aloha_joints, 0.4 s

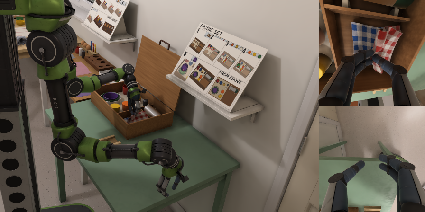R joints 26 -1 104 32 -78 128, 484 -351 122, 0 1 -100, -90 -45 -1, 32, tips 0 -25 145, 12 24 147, -12 24 146. L joints 26 3 92 50 -98 89, 476 295 90, 6 -17 -98, 33 -93 18, 0, tips 0 10 145, 12 -4 147, -12 -3 146. Torso joints 698. Base. Camera 122 -1214 1027, 27 83 -49, 96 -26 9
[0.460, 0.044, 1.608, 0.881, -1.711, 1.554, 0.00, 0.000, 0.010, 0.145, 0.012, -0.004, 0.147, -0.012, -0.003, 0.146, 0.450, -0.013, 1.813, 0.555, -1.357, 2.236, 0.25, 0.000, -0.025, 0.145, 0.012, 0.024, 0.147, -0.012, 0.024, 0.146, 0.698, 0.000, 0.000, 0.000]

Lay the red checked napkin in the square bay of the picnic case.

[0.465, 0.048, 1.565, 0.777, -1.686, 1.509, 0.00, 0.000, -0.006, 0.138, 0.012, 0.009, 0.141, -0.012, 0.008, 0.140, 0.450, -0.013, 1.813, 0.555, -1.356, 2.236, 0.26, 0.000, -0.026, 0.145, 0.012, 0.024, 0.147, -0.012, 0.024, 0.146, 0.698, 0.000, 0.000, 0.000]
